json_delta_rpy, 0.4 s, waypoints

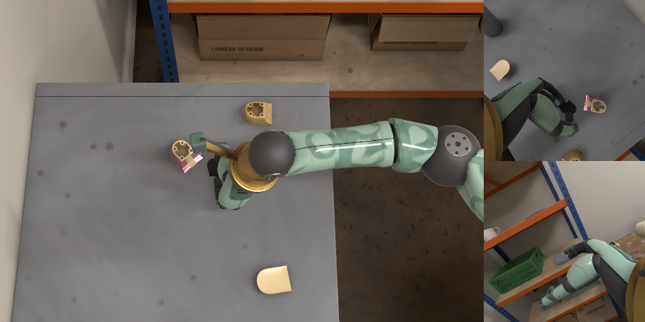R 454 57 327, 51 81 -28, 85 -53 1, 81, tips 13 -10 103, 18 89 104, 3 90 105. L 305 616 48, 70 29 -65, 69 -5 72, 14, tips 15 -20 90, 14 -56 92, 5 -37 56. Camera -105 582 1109, 37 0 -93, 0 -100 0

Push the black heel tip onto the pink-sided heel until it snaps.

{"right": {"position": {"x": 0.0, "y": 0.3, "z": -0.1}}, "left": {"position": {"x": 3.5, "y": -20.2, "z": 0.1}, "rotation": {"roll": -19.9, "pitch": -8.6, "yaw": 14.1}, "grip": 0.14, "thumb": {"thumb_x": -0.4, "thumb_y": -1.7, "thumb_z": -1.1}, "index": {"index_x": 1.1, "index_y": 4.5, "index_z": -1.6}, "middle": {"middle_x": 0.0, "middle_y": 0.1, "middle_z": -0.7}}}
